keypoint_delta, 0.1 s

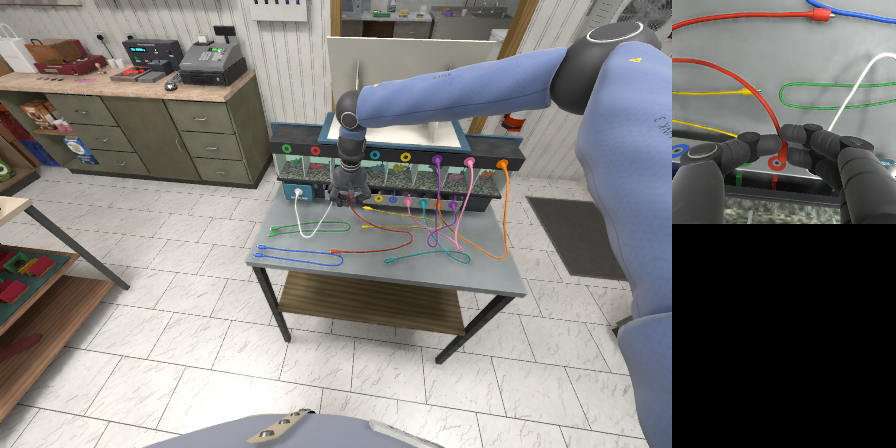R 42 611 676, 0 98 18, -100 -1 4, 1, tips 0 -14 159, 15 4 160, -15 14 161. Base. Camera 707, 0 73 68, 100 0 0

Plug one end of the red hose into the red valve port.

R497512509501500500511500504t500519487i500485491m500485491 B500500500
